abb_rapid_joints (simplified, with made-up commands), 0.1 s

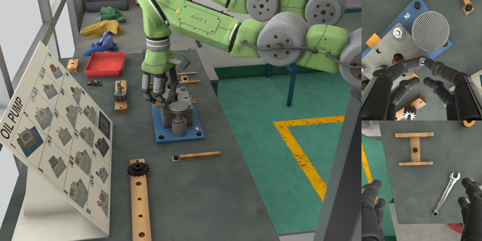R joints 33 -13 90 34 123 144 89, 444 -433 111, 0 0 -100, 100 1 0, 126, tips 18 -74 147, 18 74 146, -18 74 147, -18 -75 147. L joints -31 17 66 21 47 -130 -52, 533 -74 93, 0 0 -100, 65 76 0, 7, tips 18 11 146, 18 -12 147, -18 -11 147, -18 11 147. Torso joints 828. Base. Camera 584 834 606, -10 -84 -54, -99 12 -2
T_ROB_R: MoveAbsJ [32.8,-13.3,90.4,34.0,122.7,144.3,89.4], v10, fine, tool0;
T_ROB_R: g_MoveTo 126.1;
T_ROB_R: Set_thumb [18.4,-74.1,146.8];
T_ROB_R: Set_index [18.4,73.9,146.5];
T_ROB_R: Set_middle [-18.4,73.6,146.6];
T_ROB_R: Set_ring [-18.4,-74.5,146.8];
T_ROB_L: MoveAbsJ [-31.0,17.1,65.7,20.9,47.0,-130.4,-52.4], v10, fine, tool0;
T_ROB_L: g_MoveTo 7.1;
T_ROB_L: Set_thumb [18.2,11.1,146.4];
T_ROB_L: Set_index [18.4,-12.0,146.8];
T_ROB_L: Set_middle [-18.4,-11.1,146.8];
T_ROB_L: Set_ring [-18.4,11.0,146.6];
Set_torso [828.1];
Set_base [0.0,0.0,0.0];

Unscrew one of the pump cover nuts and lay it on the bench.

T_ROB_R: MoveAbsJ [32.8,-13.3,90.3,34.0,122.7,144.3,89.5], v10, fine, tool0;
T_ROB_R: Set_thumb [18.4,-74.3,146.0];
T_ROB_R: Set_index [18.4,73.5,146.7];
T_ROB_R: Set_middle [-18.4,74.5,146.9];
T_ROB_R: Set_ring [-18.4,-74.4,146.9];
T_ROB_L: MoveAbsJ [-31.9,16.6,63.4,25.2,48.8,-133.1,-74.5], v200, fine, tool0;
T_ROB_L: g_MoveTo 0.0;
T_ROB_L: Set_thumb [18.2,6.9,146.3];
T_ROB_L: Set_index [18.4,-7.2,146.4];
T_ROB_L: Set_middle [-18.4,-6.2,146.6];
T_ROB_L: Set_ring [-18.4,6.4,146.3];
Set_base [0.1,0.1,0.0];
